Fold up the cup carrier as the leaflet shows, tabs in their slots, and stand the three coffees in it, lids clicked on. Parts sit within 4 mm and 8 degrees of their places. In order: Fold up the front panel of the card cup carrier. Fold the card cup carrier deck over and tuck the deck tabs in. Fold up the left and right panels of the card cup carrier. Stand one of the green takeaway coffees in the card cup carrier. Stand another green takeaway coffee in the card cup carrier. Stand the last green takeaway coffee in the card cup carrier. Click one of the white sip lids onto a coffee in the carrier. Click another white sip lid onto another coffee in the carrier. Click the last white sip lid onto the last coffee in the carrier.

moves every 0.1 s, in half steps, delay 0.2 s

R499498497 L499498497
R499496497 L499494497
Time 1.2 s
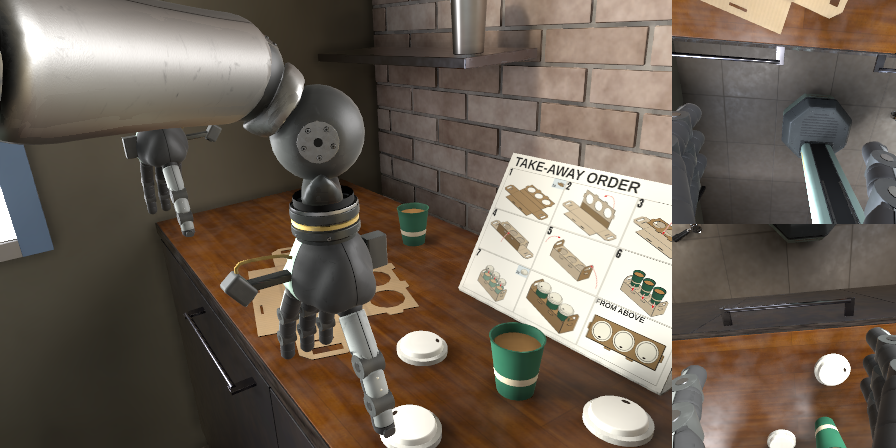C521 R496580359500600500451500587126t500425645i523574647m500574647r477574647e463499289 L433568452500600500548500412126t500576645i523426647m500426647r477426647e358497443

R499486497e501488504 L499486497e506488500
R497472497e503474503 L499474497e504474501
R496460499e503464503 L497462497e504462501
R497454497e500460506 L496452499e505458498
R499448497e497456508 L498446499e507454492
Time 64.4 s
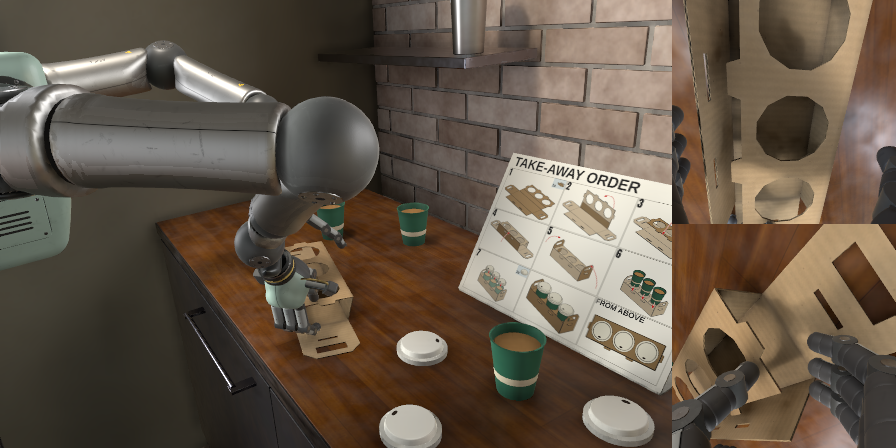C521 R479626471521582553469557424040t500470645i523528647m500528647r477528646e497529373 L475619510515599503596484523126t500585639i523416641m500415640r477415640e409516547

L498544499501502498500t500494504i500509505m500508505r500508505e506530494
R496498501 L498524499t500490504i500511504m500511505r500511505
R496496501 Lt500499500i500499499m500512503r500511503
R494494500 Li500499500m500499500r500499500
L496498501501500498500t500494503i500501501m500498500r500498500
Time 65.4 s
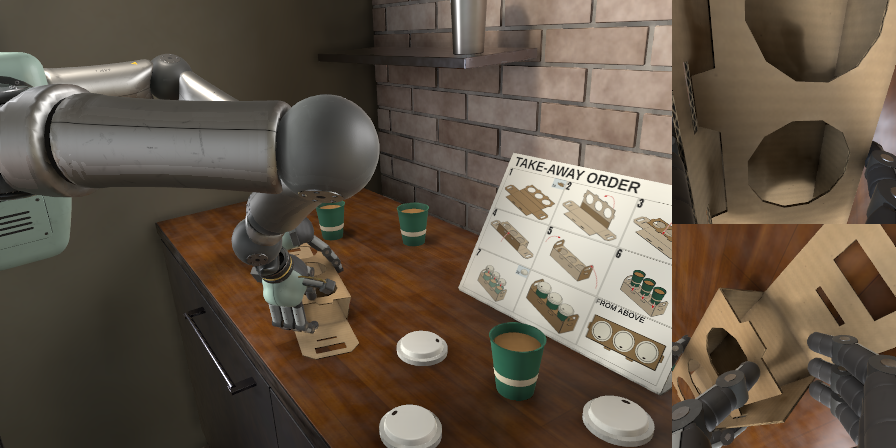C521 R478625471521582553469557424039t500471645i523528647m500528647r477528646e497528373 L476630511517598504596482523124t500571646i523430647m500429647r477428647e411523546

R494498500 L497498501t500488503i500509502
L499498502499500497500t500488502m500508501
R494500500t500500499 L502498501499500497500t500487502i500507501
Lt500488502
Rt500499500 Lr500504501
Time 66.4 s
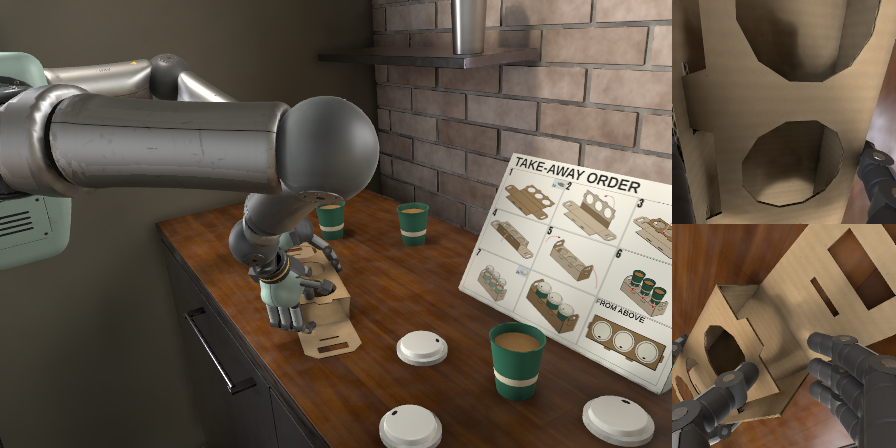C521 R477625471521582553469557424040t500470645i523528647m500528647r477528646e497529373 L476629511520598504595480522114t500567647i523435648m500436648r477435648e410523547

R498508499t500501500 Lt500497501i500501500
R497508501t500502500 Lt500495501r500501500
R499506502 Lt500494502i500504501m500503501r500503501
R500508500
R498510499 Lt500493501i500506501m500506500r500504500
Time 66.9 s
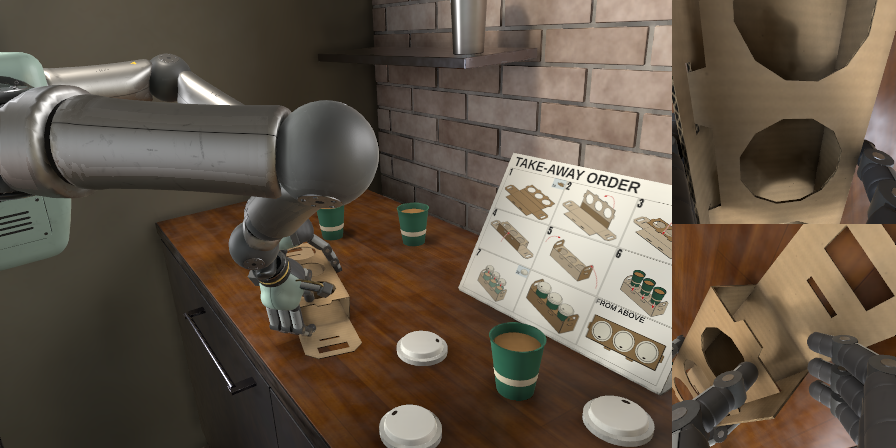C521 R477626471521582553469557424041t500469645i523528647m500528647r477528646e497530373 L476629511520598504595480523114t500567647i523435648m500435648r477434648e410523547

R498512499t500502500 Lm500505500r500503500
R500512500 Lt500491501i500507501m500506500r500504500
R500512500t500503501 Lt500494501i500505501m500504501r500502500
Rt500504501 Lt500496500m500503500
Lt500498500i500503500m500502500r500500499
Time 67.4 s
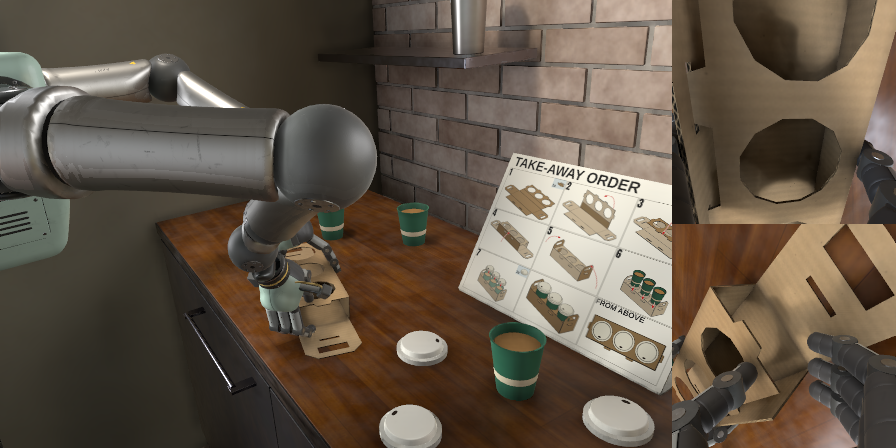C521 R476627471521581554469558425041t500469644i523528647m500528647r477528646e497530372 L476629511520598504595480523111t500566647i523437648m500437648r477437648e410523546

Lt500499500i500502500m500501500
Rt500505501 Lt500499500i500501500
Lt500499500i500501500
R500514500 Lt500499500i500500501m500500501r500500501
Rt500505500 Lt500500501m500499500r500499501
Lt500501501i500499501
Rt500506500
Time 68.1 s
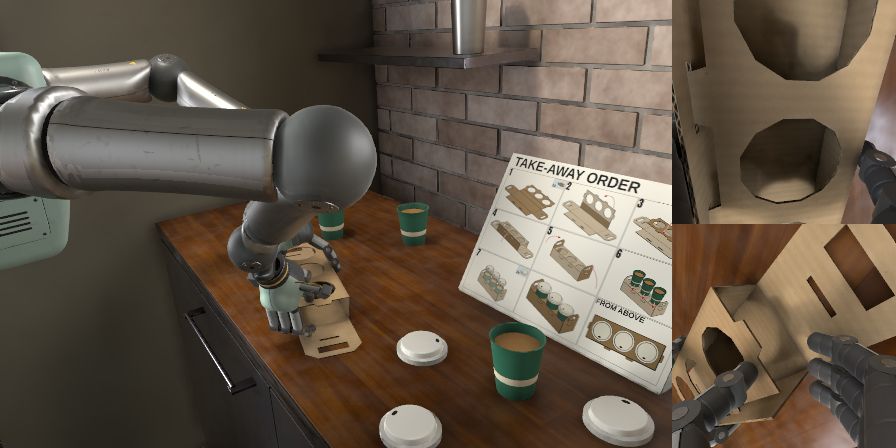C521 R476626471522581555469559425041t500469645i523528647m500528647r477528646e496530372 L476629511520598504595480523114t500567645i523435648m500436648r477435647e410523546

L497498501t500500499i500498499m500499499r500498499
L499492502499498510500i500502499m500502499r500502499
Rt500507499 L499484502497498520500t500500499i500506499m500503499r500506499
L499486502497498516500i500507499m500504499r500503499
Li500503499m500504500r500503499
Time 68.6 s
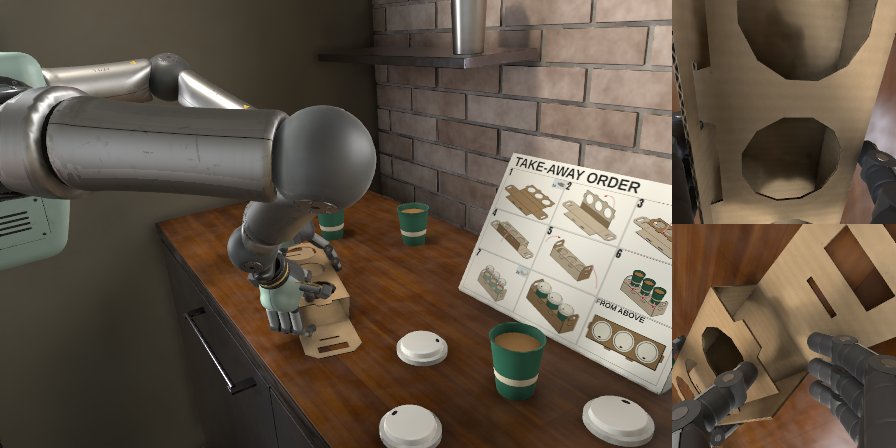C521 R477626471522581555469559425041t500469645i523528647m500528647r477528646e496531372 L476628511515599504596485524114t500568645i523436647m500436647r477436647e411522545

Rt500508499 Lt500497500i500498500m500501500r500499500
Lt500492502i500500501m500501501r500502501
Lt500488502i500503501m500503501r500503501
Rt500508499 Lm500505501r500505501
R498514499 Lt500489502i500506501m500508501r500506501
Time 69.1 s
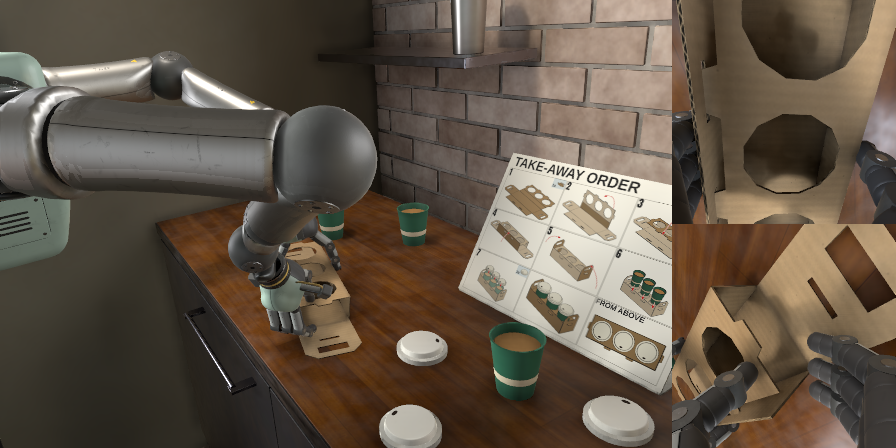C521 R477626471522581555469559425041t500469645i523528647m500528647r477528646e496531372 L476627511510599503596490524111t500567645i523438647m500438647r477438647e413521543

Rt500509499 Lr500507501
Lm500508501
L499502502
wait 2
Lt500487502i500507501m500509501r500508501
Rt500509500 Lt500479502i500511502m500513502r500512502
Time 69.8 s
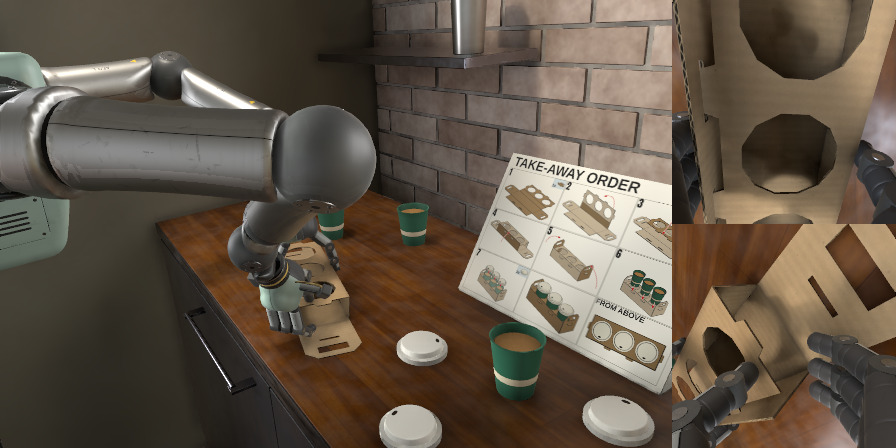C521 R476626471522581555469559425040t500470645i523528647m500528647r477528646e496531372 L476627511510599503596490524108t500565646i523439647m500439647r477439647e413522543

Lt500476502i500513502m500514502r500513502
R499512497 Lt500476501i500513501m500516501r500514501
R501510498 L499502502t500478501i500512501m500514501r500513501
hold
Rt500507499
hold
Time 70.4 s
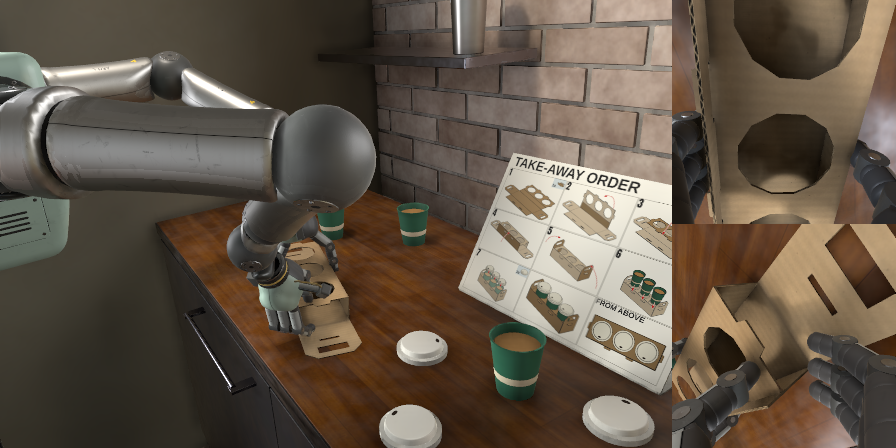C521 R476626471521581555469559425039t500471645i523528647m500528647r477528646e496530372 L476627511510600502597490524101t500561646i523442648m500442647r477442647e413522543

Rt500506499
hold
R501508498 Lt500473501i500515501m500517501r500516501
R501496498t500505499 Lt500456496i500524500m500526500r500525500
R501480498 Lt500449493i500528500m500530500r500529500
R498470499 Lt500448492i500530499m500532499r500531499
R498468499498498499500t500499500 L497500501
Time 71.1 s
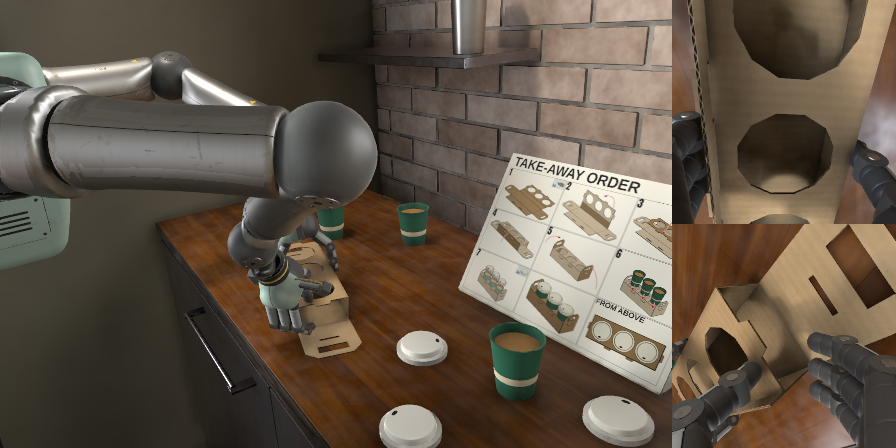C521 R476625471521582553469557424037t500473645i523528647m500528647r477528646e497530373 L476627511509600502597490524100t500560646i523442647m500442647r477442647e413522543

R508478488494488500500t500496500 L496500501501494498500t500451492i500529499m500531499r500530499
R518488479491478501500t500495500e494474470 L494498500501488498500t500463498i500522501m500523501r500522501
R525494471491472501500e488474462 L494498498500490500500t500487502i500507501m500508501r500508501
R528496470491468501500e488482462 Lt500500501i500499500m500499500r500499500
R528496470489468500500e487498464
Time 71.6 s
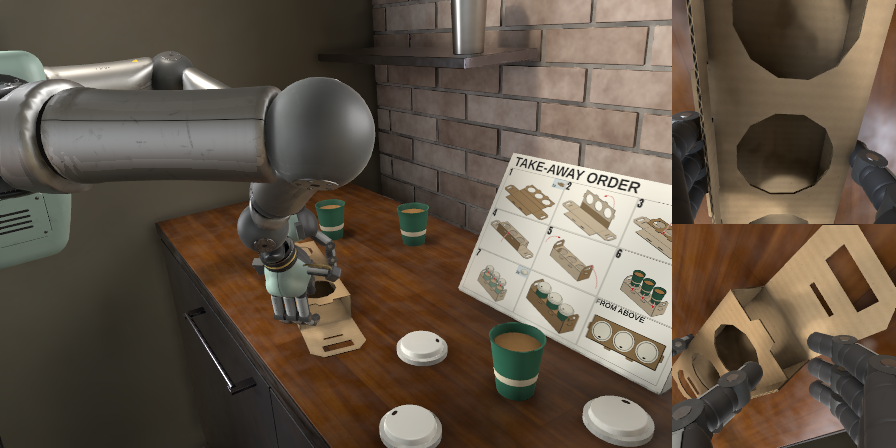C521 R479620467515585551478553418038t500472645i523528647m500528647r477528646e496524369 L476627511509600503595490529100t500560645i523442647m500442647r477442647e413521543

R528492470489468500500e491500471 Lt500500501i500499500m500499500r500499500
R526496469489468500500e493496483 Li500499500m500499500r500499500
R527496471489468500500 L496496501t500501500i500497500m500497500r500497500
R527496471489468500500 L496476501t500507499i500493500m500493500r500493500
R527494471489468500500 L494454500t500511499i500490500m500490500r500490500
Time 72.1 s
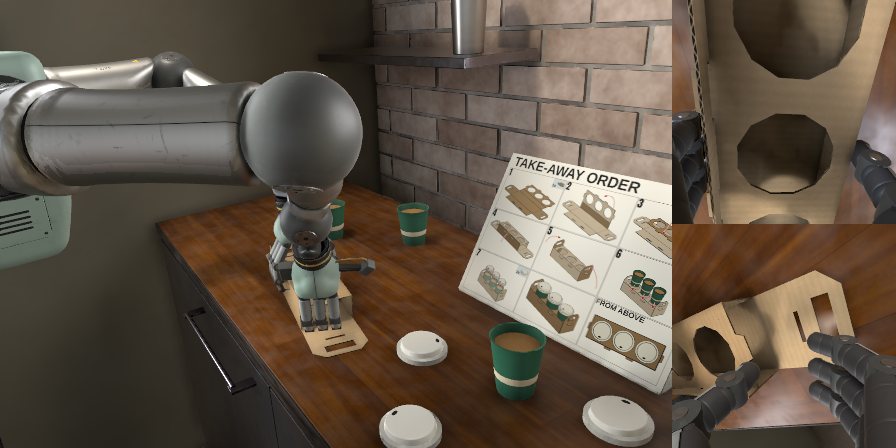C521 R487619459500589545504545411039t500471645i523528647m500528647r477528646e493521359 L476627511509600503595490530106t500563646i523439647m500439647r477439647e413522543

R523496472490472499500 L490442503501504498500t500512499i500488499m500489500r500488499
R520496475492476499500 L488442510499510497500t500504501i500502500m500503500r500502500
R509496486496484501500 L486456527498526495500t500487500i500509500m500510500r500510500
R501498496 L482472545496540492500i500512500m500511500r500512500
R497498501498500499500 L480484555494548492500i500510499m500509499r500510499
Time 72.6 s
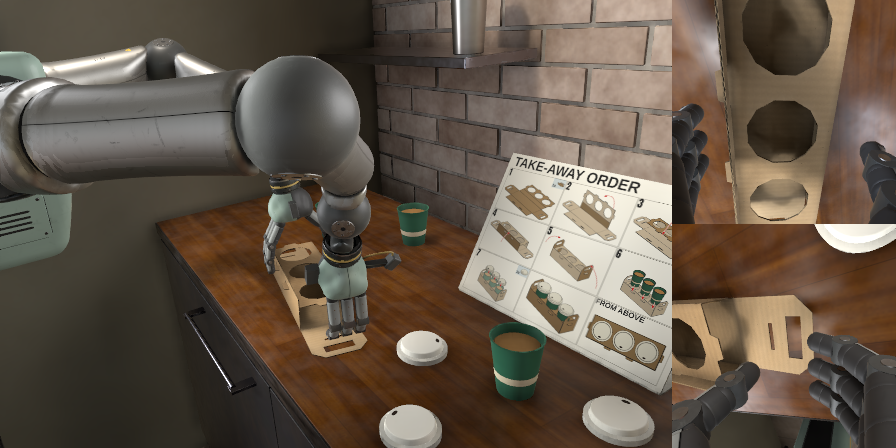C521 R494618451489593536527538412039t500471645i523528647m500528647r477528646e492518358 L475615512511599502596489524124t500573645i523430647m500431647r477430647e410515546

L480490557494550492500t500494499i500509499m500509499r500509499
L480492555494550492500t500495500i500510500m500510500r500510500
L480492555496550492500t500495500i500511500m500511500r500511500e455488531
R498500499 L481492553496550492500t500494499i500511500m500511500r500512500e459488526
L483492553495550490500t500493499i500512500m500512500r500512500e460492524
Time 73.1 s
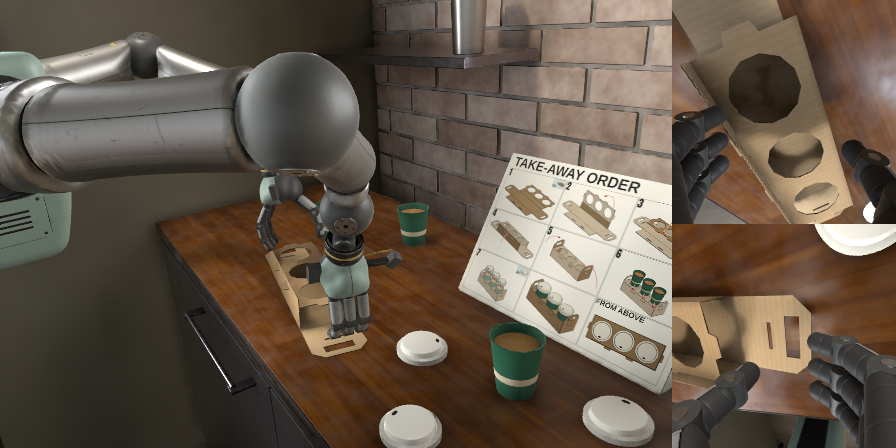C521 R494618451489593535528537411039t500471645i523528647m500528647r477528646e492518359 L470611526517598491596481481092t500558645i523447647m500447646r477447646e395511558

L483494553495550490500t500492500i500512500m500512500r500512500
L480492555494550492500t500491500i500512500m500512500r500512500
L480490555494550492500t500490500i500512500m500512500r500512500
L482492555496550492500t500490500i500506500m500505500r500505500
L483492553497552490500t500490500i500505500m500505500r500505500
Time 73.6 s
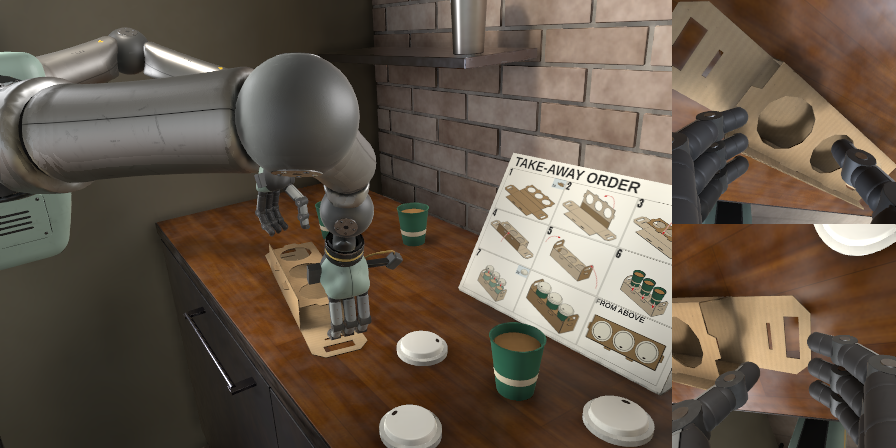C521 R494618451489593535528537411039t500471645i523528647m500528647r477528646e492518359 L466609541518596478575472440066t500548645i523464647m500464647r477465646e384508565

L483492553497550490500t500490500i500504500m500504500r500503500
L481500559494548492500t500489500e506514500
L480510563496544492500t500495500i500503500r500503500
L480532563498530495500t500481496i500511498m500511498r500511498
L481544559499516497500t500498500i500501500m500501500r500501500
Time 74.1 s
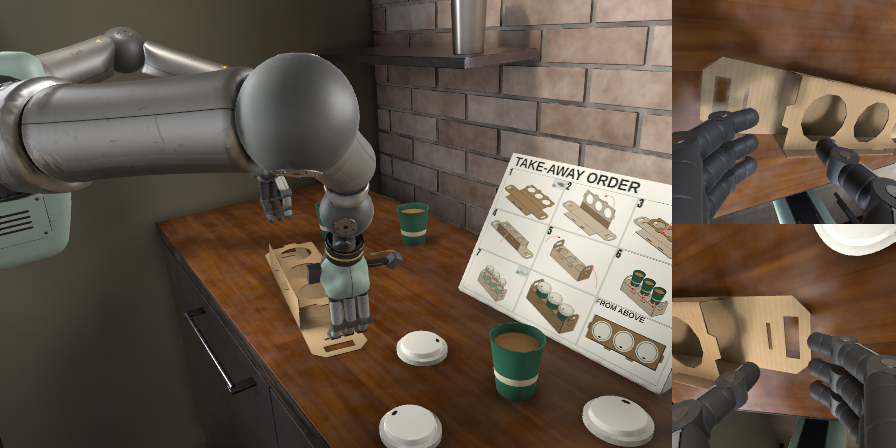C521 R494618451489593535528537411039t500471645i523528647m500528647r477528646e492518359 L461609556513593467538464415045t500534645i523471647m500472647r477471646e382507566

L481548546500508500500t500497500i500500499m500501500r500501500
L487536536t500504501i500495501m500495501r500495501
L491520520
hold
hold
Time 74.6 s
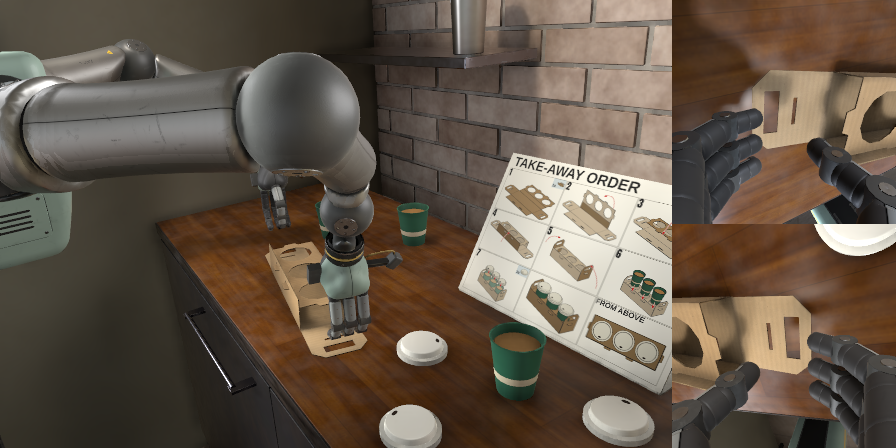C521 R494619451489593535528537411039t500471645i523528647m500528647r477528646e492518359 L457619570511593464528463411037t500529645i523473646m500474646r477474646e385514565

hold
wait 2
L499500497
R496498499 L499498496
hold
hold
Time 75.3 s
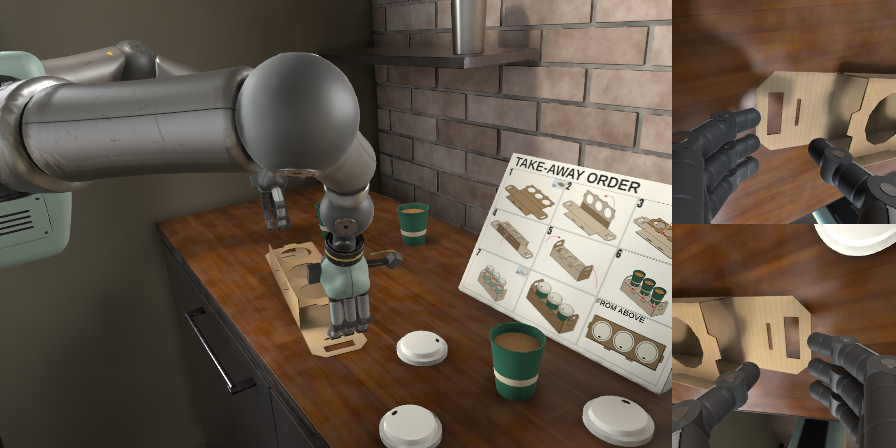C521 R494618451489593535528537411039t500471645i523528647m500528647r477528646e492518359 L457620570511593465528463411040t500530645i523472647m500472647r477472647e385514565

hold
R498516499 L497518501
R497534501500502500500 L497536501
R497544503 L497544501499498497500
R499542504503502499500 L500542500
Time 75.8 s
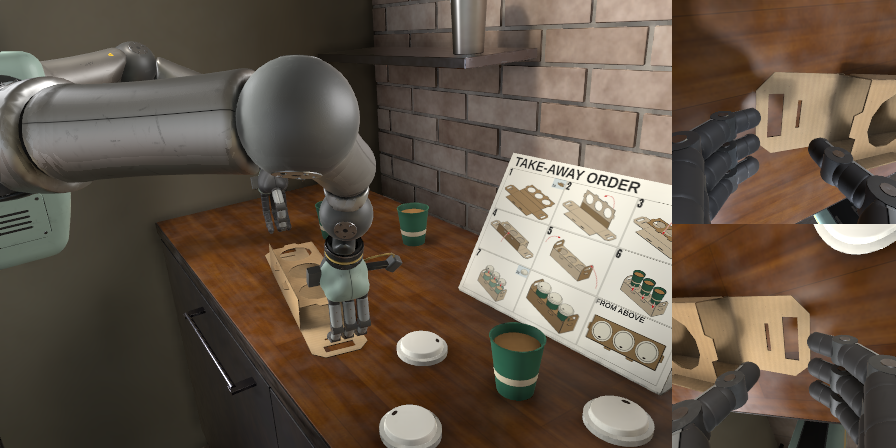C521 R494621451489593535528537411039t500471645i523528647m500528647r477528646e492518359 L457622569511593465528463411040t500530645i523472647m500472647r477472647e386515565

R497532501 L498532499
R497520501 L499520497
R497514501 L497512497
R497512503 L498512495
R495506509 L501506492
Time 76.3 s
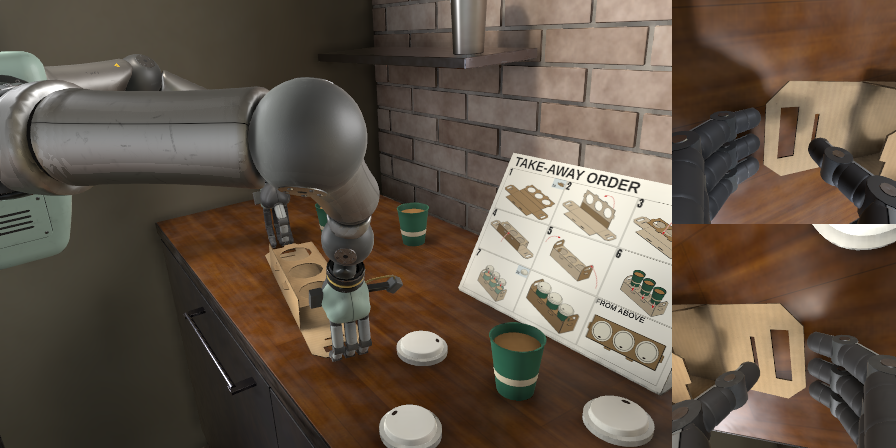C521 R494630452489593536527538411039t500471645i523528647m500528647r477528646e494523362 L458631569512593464528462412040t500530645i523472647m500472647r477472647e388522564

R493500514 L503502486
R494500517 L502502482
R495500515 L502502482
R495500509m500501500 L500502487
R496500505500500500500
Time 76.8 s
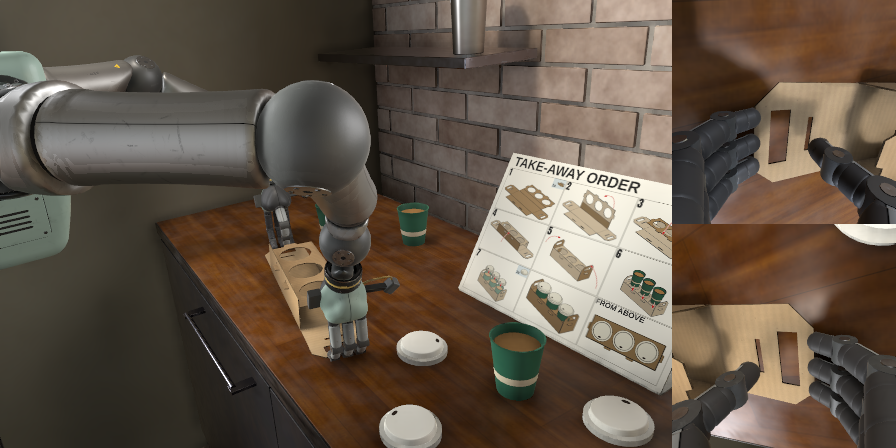C521 R493631455489593536527538411040t500471645i523528647m500528647r477528646e495524365 L459632567512593465528463412040t500530645i523472647m500472647r477472646e388523564

Rr500498500 L499504491
Rm500498500 L499504491
Ri500498500 Lm500502500r500502501
Rr500497501 Li500502500
R496502505m500497500 Lr500503501
R495500507r500496500 L499502491i500503499m500503499
R495498509i500497500 L500500489r500504500
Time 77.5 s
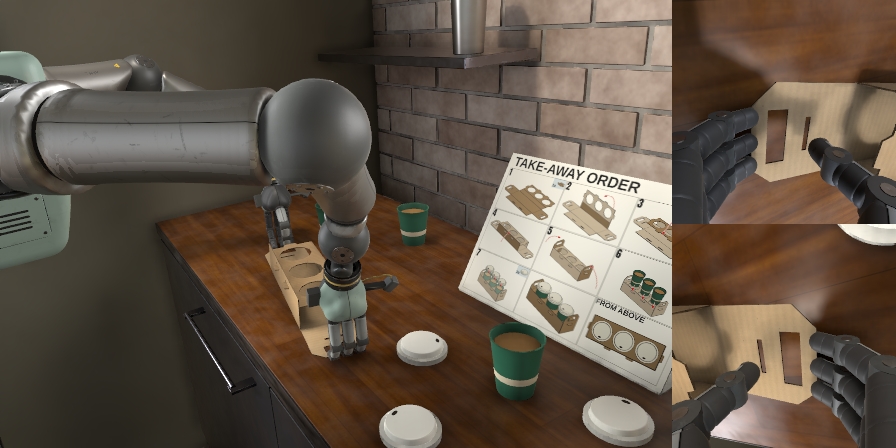C521 R493631456490593535527537411041t500471645i523529647m500529647r477530647e495524366 L459632567512593465528463411041t500530645i523471647m500470647r477470647e388522564

R495496509i500497499m500496499 L500498489
R495492509i500496499r500495499e502492507 L499494491i500504499m500504500r500505500
R495488507m500495499r500494499 L499490491m500505500
R495484507i500495499 L500486489i500505499r500506499
R495482507m500494499r500493499 L500482489i500506499m500507499r500507499
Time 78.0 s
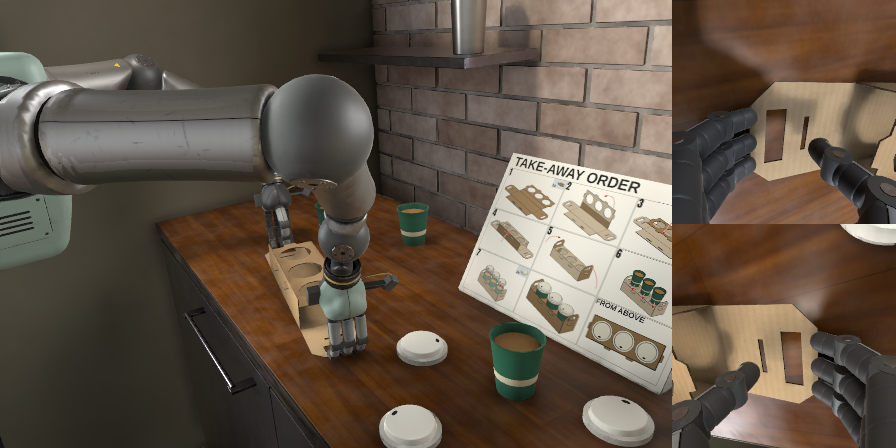C521 R493630456490593535527536411042t500471645i523530647m500530647r477531647e495523367 L459631566512593465528463411042t500530645i523469647m500469647r477469647e388522564

R495480507i500494499 L500482489i500501500r500509498
R495478509m500493499r500492499 L501480490i500499500m500509498
R494478511 L502478488i500498501r500510498
R496476511r500492498 L503478486m500510498r500510498
R495476513i500494498m500493498r500492498 L502478484r500511497
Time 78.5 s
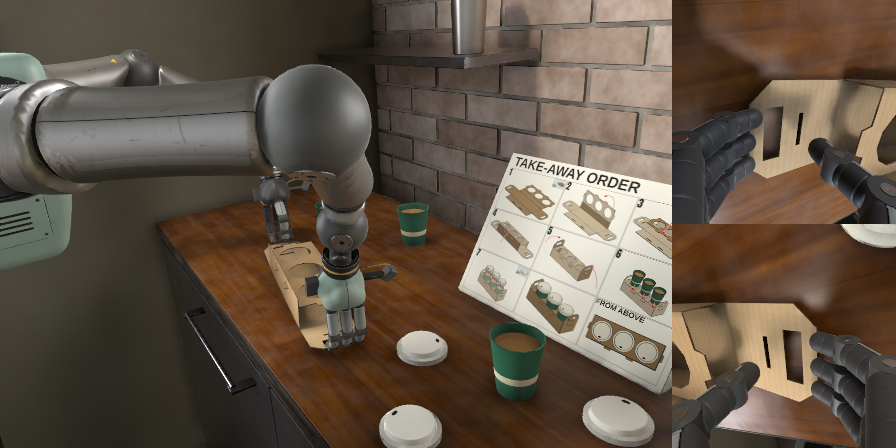C521 R492626456490593535527536411041t500471645i523529647m500530647r477530647e495521366 L459627566512593465528463411043t500530645i523474646m500469647r477469648e387519565

R494484511r500491498 Lm500510498
R495492509 L502494488m500510498r500511497
Ri500495499m500493499 Lm500510498r500511497
Rm500494499
R496496511 L501498485r500511497
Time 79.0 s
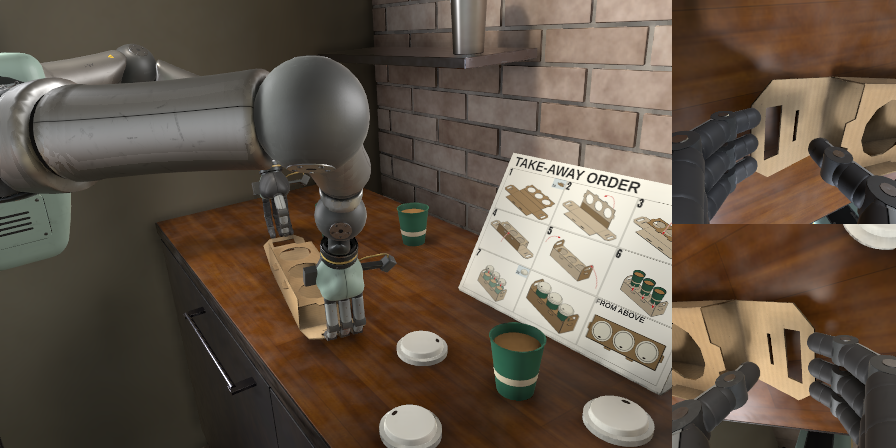C521 R492622457490593534527536411040t500471645i523528646m500528646r477528646e495519366 L459623565512593466528464411041t500530645i523473647m500471646r477471647e386516565

R494482517508500501500i500495500 L503484480492500499500
R492464523512500502500 L505468474488500498500i500499500r500511498
R489456530516500503500i500495500 L508460467487502495500i500498500
R488458534518500504500 L510460461485502495500m500510499
R488464540517500506500m500494500r500492499 L510466459482500496500m500509499r500511498
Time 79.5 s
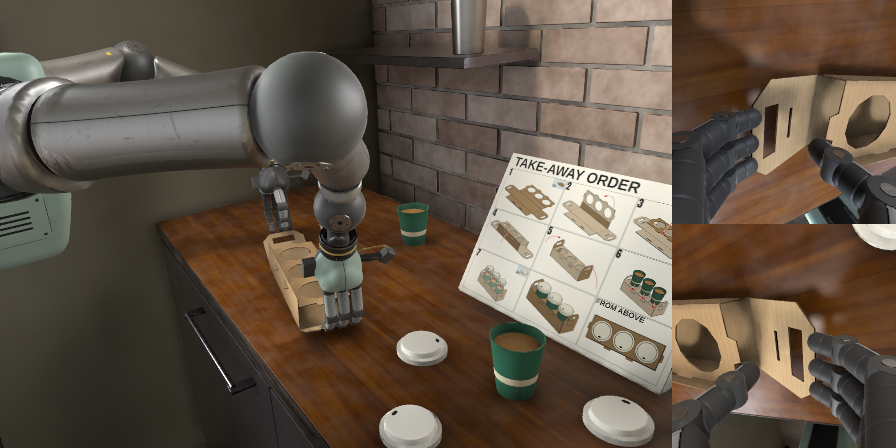C521 R492617459489592538527539412039t500471645i523528646m500528646r477528646e494518365 L460618564513592462528460413040t500530645i523473647m500472646r477471646e385515565

R487468542517500506500i500497500 L512472455482500496500
R487474542518500504500i500499501m500498501r500495500 L511480457480500495500
R488480540520500505500i500502501r500498500 L510482459479500493500i500499500m500499501r500501501
R488484538519500507500i500504501m500503501r500501501 L509484463481500493500m500495502r500497502
R488488534519500507500i500506501m500505501r500505501 L508484467483500494500i500501500m500492503r500494503
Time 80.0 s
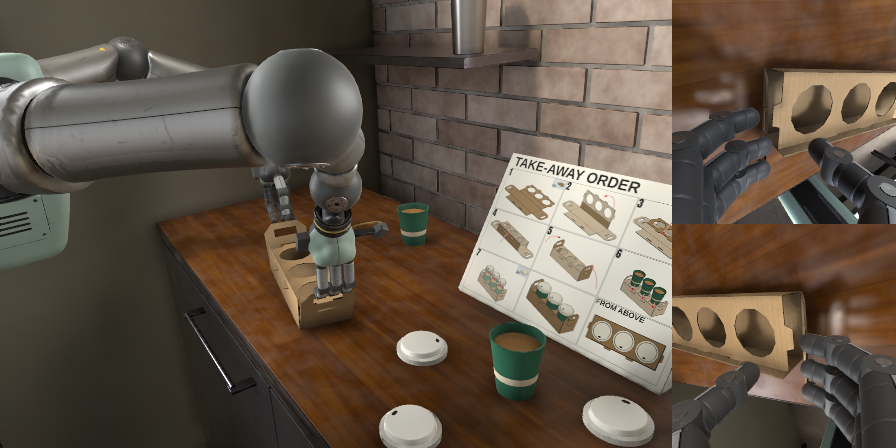C521 R489607469485586550525552418033t500471645i523522646m500521646r477521645e494517363 L463608554516585450525448419029t500530645i523472647m500483644r477483644e383512566

R489490530514500503500i500507501m500506501r500506501e504502508 L508488467487500495500m500491502r500493502
R489494526508500501500i500507502m500506501r500506501 L507492469m500491502r500493502
R489496526i500507502m500506501r500505501 L504496472m500492501r500493501
R491500520m500505501r500505501 L504498478498500499500m500492501r500493501
Ri500506501 L500500487m500493501r500493501
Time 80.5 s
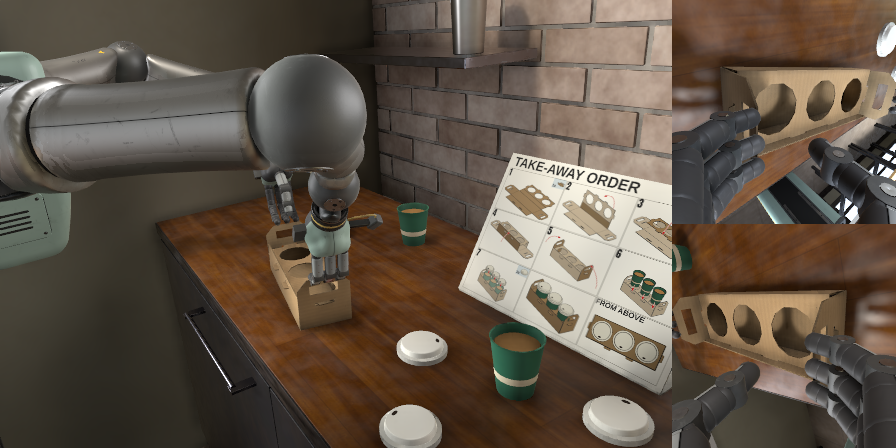C521 R486604477483579559523562425037t500471645i523526646m500525646r477525646e494519364 L465605545519579442523439424036t500530645i523472647m500476646r477477646e381515567

R497502503m500504501 Li500501500m500494501r500494501
Rr500503500 Lm500494501
Rr500503500 Li500503499
Li500504499r500495500
Lr500495500
R499502497t500497500i500506500m500505500r500504500 L497502497500500500500t500503500i500503500m500492501r500492501
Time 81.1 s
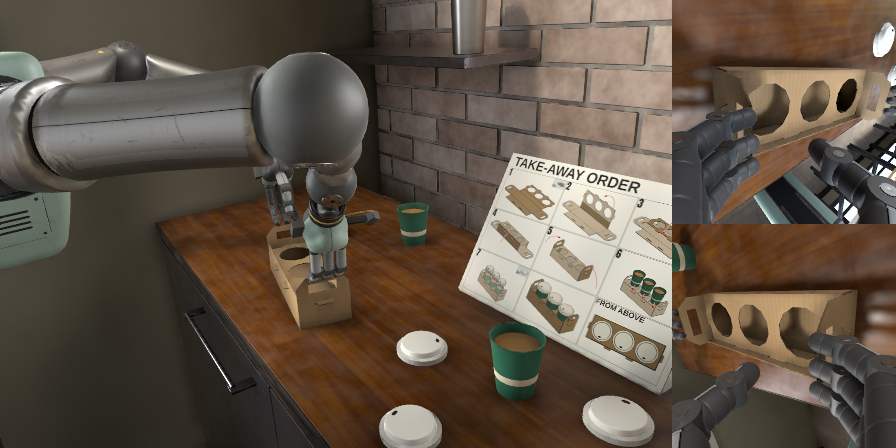C521 R486603480483579559523562425040t500471645i523529647m500528647r477529646e495518366 L466604544519579442523439425040t500530645i523469647m500472646r477472646e381515568

R498484493497500501500t500494501i500510500m500509500r500508501 L494484504501498503500t500506500i500499500m500488501r500488501
R503466484494502500500t500498501i500507500m500506500r500505501 L492466512504496506500t500503500i500502499m500490501r500491501
R521464471489512502500t500496500i500505500m500504500r500504500 L496460518505486510500t500505500i500497500m500493500r500494500
R538478458485522507500t500494500i500503500m500503500r500504500 L500466517505474517500t500507500i500493500r500497499
R550492454483528511500t500490500i500505500m500506500r500506500 L505478517501468520500t500510500i500489500m500496499r500495499
R557498453483530513500t500488500i500508500m500509500r500509500 L509486516501466522500t500512500i500488500m500494499r500493499
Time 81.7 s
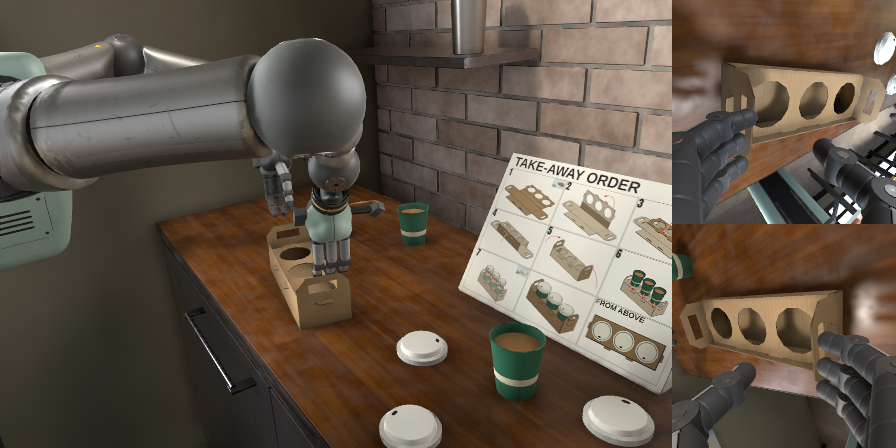C521 R489598475485582555518557420051t500467645i523536647m500535647r477535647e494515364 L466598547519582445533442425054t500534645i523469646m500462647r477463647e379511567

R559502453483532511500t500487500i500510500m500511500r500511500 L508494518501466522500t500512500i500487500m500491499r500491500
R560502451481532510500t500487500i500511500m500512500r500512500e499488504 L508494518501464520500t500513500i500487500m500489500r500489500
R558502451481532512500t500487500i500512500m500512500r500512500e501484504 L507494517502464518500t500513500i500488500m500488500r500488500
R557500453481532510500t500488500i500511500m500511500r500511500 L507496517500466517500t500511500i500490500m500490500r500490500
R555502454481532510500 L507498517500466517500
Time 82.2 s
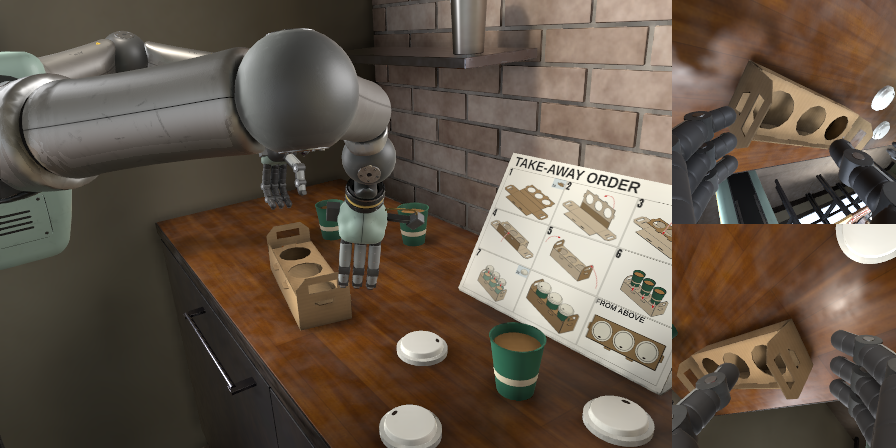C521 R506599462490589545487543411079t500451645i523548647m500548647r477548647e492513360 L468596552519586452566453441080t500549645i523451647m500451646r477451646e381509566

R559502453481532510500r500504499 L508498518500464517500
R560502451481534510500 L508500518500464517500
R559502453482534508500 L508500518501464515500
R557502453483534507500 L508498518501462515500
R558502451483534505500 L507498517501462515500
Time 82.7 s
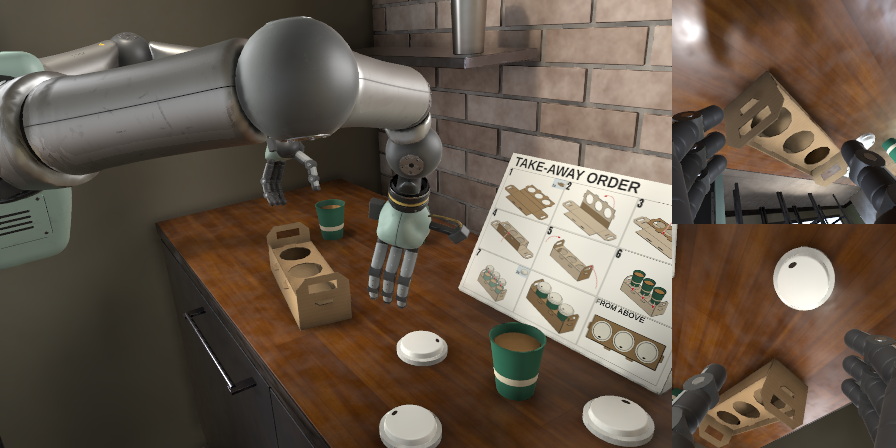C521 R522600449492594532456525414097t500442645i523557647m500557647r477557647e493511362 L471596557519589459588466467096t500558645i523443647m500444646r477444646e384510565

R555500452484534503500 L507498517502464513500
R557502453484534503500e508490531 L508498518502464513500
R557502453484536503500 L508498520502462513500
R559500453485536501500 L508498518500462513500
R557502453483536500500 L508498518500462513500
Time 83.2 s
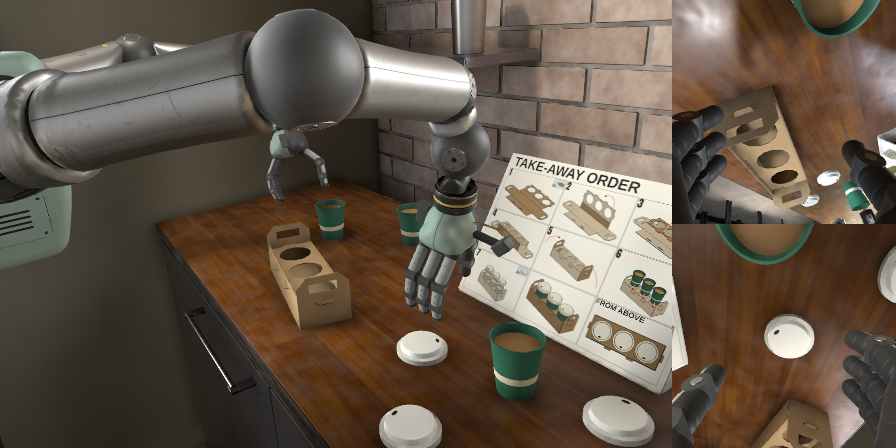C521 R539601436495598520429511430098t500441645i523557647m500557647r477557646e494510366 L474596562520592467598479500097t500558645i523443647m500444646r477444646e388511564

R557506454483536500500 L507498517500462513500
R554512456485534501500 L506498519500464511500
R552516457485534499500 L506498519500462511500
R543522464486530497500 L508498518500462511500
R531522473489524496500 L507500517500462511500
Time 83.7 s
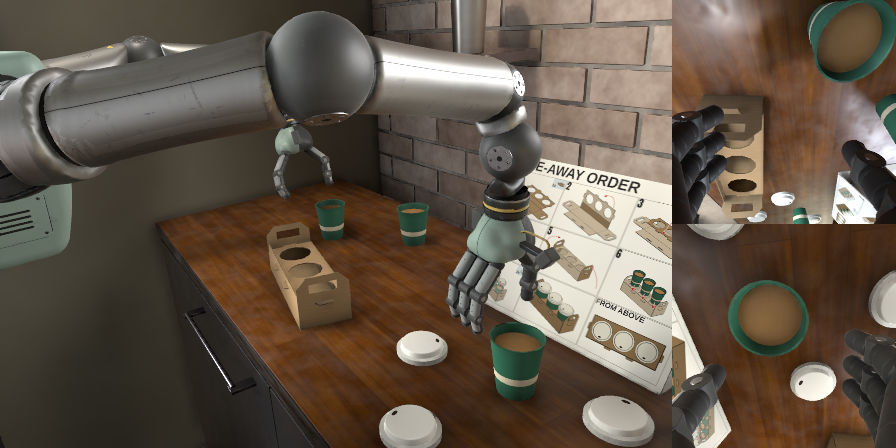C521 R555603423498600506410501456098t500441645i523557647m500557647r477557646e497510376 L477596568520594474593490534097t500558645i523443647m500444646r477444646e392512561

R516514485494514498500 L507500517501462509500
L505500517502462507500
L505500517502462507500
L505502515502460507500
L505508515502460507500
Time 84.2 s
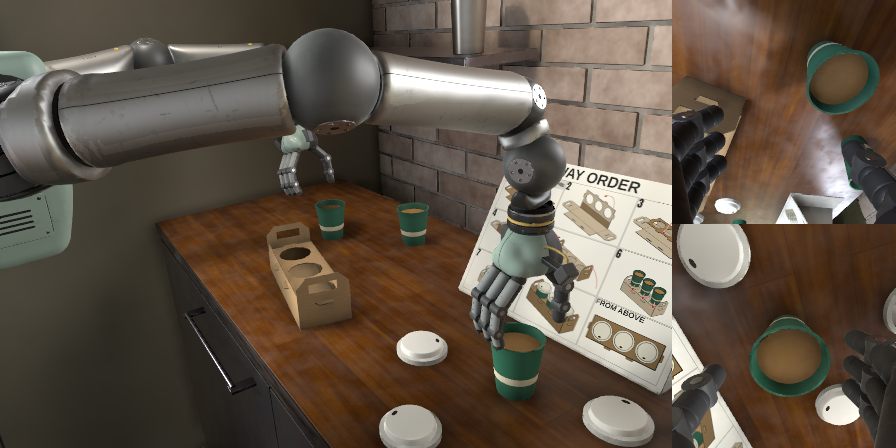C521 R562608418499600500405500470098t500441645i523557647m500557647r477557646e498514384 L480596573519596481576497565097t500558645i523443647m500444646r477444646e396514558

L505512515500460506500
L506512513501462504500
L503512514501460503500
L502512513501460503500
L502512513500460500500
